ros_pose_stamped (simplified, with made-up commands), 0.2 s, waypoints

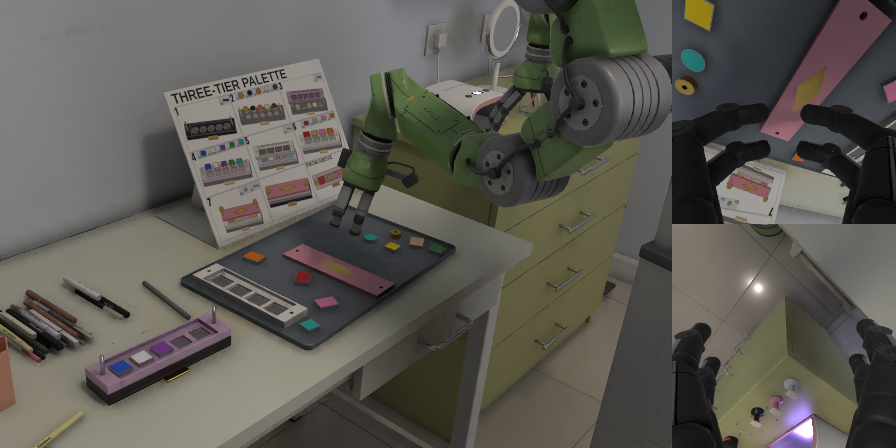R 436 -260 183, 0 0 -100, 60 80 0, 126, tips 18 -74 147, 18 74 147, -18 74 147, -18 -74 147. L 443 201 84, 17 16 -97, -65 76 1, 24, tips 18 20 131, 18 -20 130, -18 -19 130, -18 19 130. Base. Camera -502 1012 695, 69 -57 -44, -61 -79 6
right_pose: {position: {x: 0.4358, y: -0.2596, z: 0.1831}, orientation: {x: -0.317, y: -0.948, z: -0.001, w: 0.001}}
right_gripper: {position: 0.1261}
right_thumb: {thumb_x: 0.0184, thumb_y: -0.0738, thumb_z: 0.1467}
right_index: {index_x: 0.0184, index_y: 0.0737, index_z: 0.1467}
right_middle: {middle_x: -0.0184, middle_y: 0.0737, middle_z: 0.1467}
right_ring: {ring_x: -0.0184, ring_y: -0.0737, ring_z: 0.1467}
left_pose: {position: {x: 0.4432, y: 0.2009, z: 0.0837}, orientation: {x: -0.346, y: 0.931, z: 0.044, w: 0.107}}
left_gripper: {position: 0.0244}
left_thumb: {thumb_x: 0.0184, thumb_y: 0.0203, thumb_z: 0.1308}
left_index: {index_x: 0.0184, index_y: -0.0200, index_z: 0.1304}
left_middle: {middle_x: -0.0184, middle_y: -0.0195, middle_z: 0.1303}
left_ring: {ring_x: -0.0184, ring_y: 0.0194, ring_z: 0.1304}
base: {forward: 0.0000, left: 0.0000, turn_left: 0.000}

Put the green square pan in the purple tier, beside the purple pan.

right_pose: {position: {x: 0.4358, y: -0.2595, z: 0.1832}, orientation: {x: -0.317, y: -0.948, z: -0.002, w: 0.001}}
left_pose: {position: {x: 0.4367, y: 0.1428, z: 0.0802}, orientation: {x: -0.284, y: 0.951, z: 0.035, w: 0.113}}
left_gripper: {position: 0.0242}
left_index: {index_x: 0.0184, index_y: -0.0201, index_z: 0.1303}
left_middle: {middle_x: -0.0184, middle_y: -0.0198, middle_z: 0.1304}
left_ring: {ring_x: -0.0184, ring_y: 0.0190, ring_z: 0.1304}
